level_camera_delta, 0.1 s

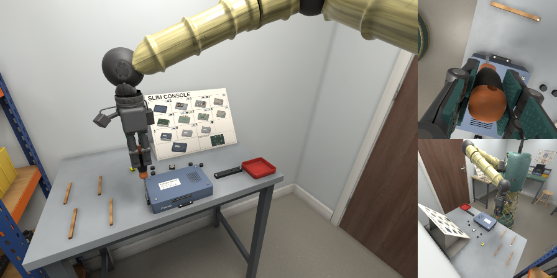R -188 280 454, 1 100 0, -43 0 90, 31. Base. Camera 472, 0 44 90, 100 -1 0

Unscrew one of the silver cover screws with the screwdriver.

R499473499500503500491 B500500500
